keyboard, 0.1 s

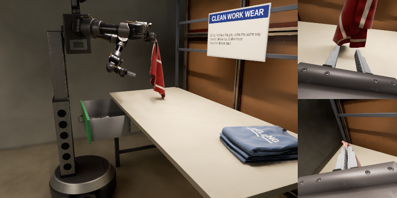R 49 15 2015, 50 34 80, 84 1 -54, 5. L -130 295 2026, 95 32 6, 7 0 -100, 40. Base. Camera 1340, 0 24 97, 100 1 0

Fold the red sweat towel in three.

R> x5
